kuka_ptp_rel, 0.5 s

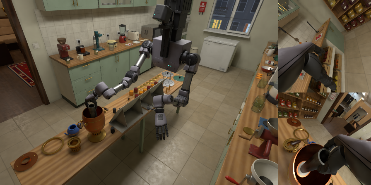R joints 52 -10 41 -41 -83 75, 693 -264 338, 0 0 -100, 40 -92 0, 49, tips 13 13 124, 23 77 125, 5 77 125, -12 42 57, -27 38 52. L joints 14 5 112 153 88 -158, 539 286 319, 4 25 -97, -83 -53 -17, 96, tips 15 12 123, 26 -105 124, 5 -106 125, -16 -106 122, -40 -102 103. Torso joints 610. Base. Camera 1188 607 1117, -65 -52 -55, -64 77 4

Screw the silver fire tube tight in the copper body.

R: PTP_REL {A1 -5.27, A2 0.71, A3 10.80, A4 3.78, A5 4.37, A6 -16.64}
R: GRIP(53.8)
R: SET_thumb({thumb_x -2.5, thumb_y -11.4, thumb_z 0.5})
R: SET_index({index_x 0.7, index_y 7.7, index_z 0.6})
R: SET_middle({middle_x 0.0, middle_y 7.3, middle_z 0.8})
R: SET_ring({ring_x 0.0, ring_y -1.0, ring_z 1.1})
L: PTP_REL {A1 -0.12, A2 -0.06, A3 0.08, A4 -0.04, A5 -0.01, A6 0.00}
